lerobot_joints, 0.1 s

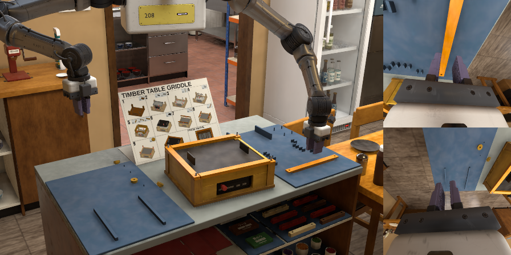R joints 56 74 -85 129 65 -75 34, 341 -339 331, 0 0 -100, -41 91 0, 15. L joints 2 58 -36 79 58 -56 -64, 330 520 84, -1 0 -100, 96 27 -1, 28. Torso joints 652. Base. Camera 1774 -363 846, -89 24 -38, 26 97 0
{"right_j1.pos": 56.5, "right_j2.pos": 74.5, "right_j3.pos": -84.7, "right_j4.pos": 129.4, "right_j5.pos": 65.4, "right_j6.pos": -75.1, "right_j7.pos": 33.8, "right_grip.pos": 16, "left_j1.pos": 1.8, "left_j2.pos": 57.9, "left_j3.pos": -36.4, "left_j4.pos": 79.1, "left_j5.pos": 58.4, "left_j6.pos": -55.7, "left_j7.pos": -64.1, "left_grip.pos": 30, "t1.pos": 651.5, "forward.pos": 0.0, "left.pos": 0.0, "turn_left.pos": 0.0}

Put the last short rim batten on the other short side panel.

{"right_j1.pos": 56.5, "right_j2.pos": 74.5, "right_j3.pos": -84.7, "right_j4.pos": 129.4, "right_j5.pos": 65.5, "right_j6.pos": -75.1, "right_j7.pos": 33.8, "right_grip.pos": 16, "left_j1.pos": 2.2, "left_j2.pos": 56.8, "left_j3.pos": -36.7, "left_j4.pos": 77.5, "left_j5.pos": 58.2, "left_j6.pos": -55.2, "left_j7.pos": -64.8, "left_grip.pos": 30, "t1.pos": 651.5, "forward.pos": 0.2, "left.pos": 0.0, "turn_left.pos": 0.0}
